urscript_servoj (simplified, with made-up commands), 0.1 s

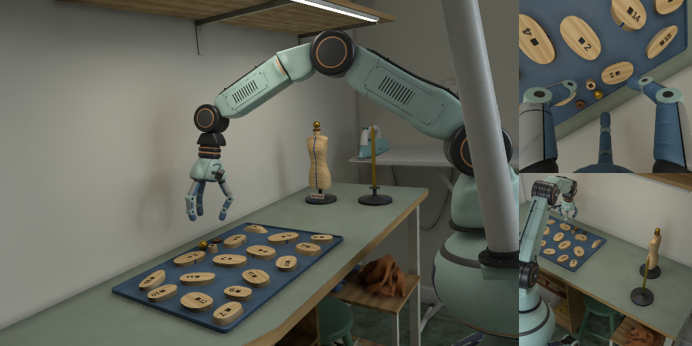R joints -19 37 72 7 55 -17, 569 241 125, 6 19 -98, 85 50 16, 73, tips 0 -45 147, 38 22 147, -38 22 147. Torso joints 205. Base. Camera -169 979 419, 58 -79 -19, -81 -58 -9
servoj([-0.3294, 0.6391, 1.2481, 0.1285, 0.9639, -0.2890])
rq_move(125)
set_thumb([0.000, -0.045, 0.147])
set_index([0.038, 0.022, 0.147])
set_middle([-0.038, 0.022, 0.147])
set_torso([0.205])
set_base([0.000, 0.000, 0.0000])

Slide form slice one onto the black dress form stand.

servoj([-0.3407, 0.6993, 1.1782, 0.1586, 0.9562, -0.1507])
rq_move(122)
set_index([0.039, 0.023, 0.147])
set_middle([-0.039, 0.022, 0.147])
